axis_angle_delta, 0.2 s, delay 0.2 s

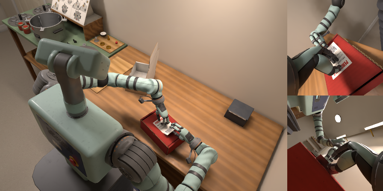R 369 -193 112, 14 88 -46, -3 47 88, 23, tips 13 18 105, 17 54 105, 4 54 106. L 384 -111 90, 1 3 -100, 20 98 3, 15, tips 13 -29 102, 18 -55 104, 3 -58 104. Base. Camera -190 -417 1005, 53 40 -75, 63 -78 4

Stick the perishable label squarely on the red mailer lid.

right position: -1.8 -4.8 3.4; rotation: -0.74 0.12 -0.66 2.4; gripper: 1.7; thumb: 0.0 0.6 0.0; index: -0.1 0.0 0.0; middle: -0.1 0.0 0.0
left position: 0.0 0.0 -0.4; rotation: 0.99 0.05 0.16 0.6; gripper: 2.8; thumb: -0.1 0.9 0.2; index: 0.0 -0.7 0.3; middle: 0.0 -0.2 0.3
base: 0.0 0.0 0.0
